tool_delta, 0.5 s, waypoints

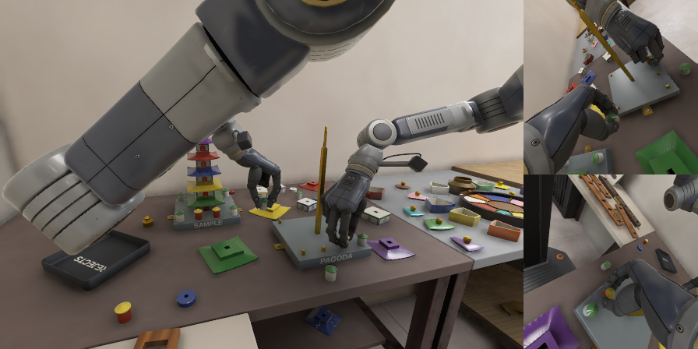R 183 287 478, 0 100 0, -75 0 -66, 17, tips 15 30 124, 24 60 126, 6 62 125, -10 43 56, -22 42 51. L 8 241 564, 0 100 0, -89 0 -45, 11, tips 14 -33 124, 23 -58 126, 5 -60 125, -10 -43 56, -22 -41 51. Camera 334, 0 29 96, 100 -1 0

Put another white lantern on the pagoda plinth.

R502468459500499510514t500494500i500510500m500508500r500498507l501498506 L498451533500500492489t503480493i498511496m500511495r500500500l500500500
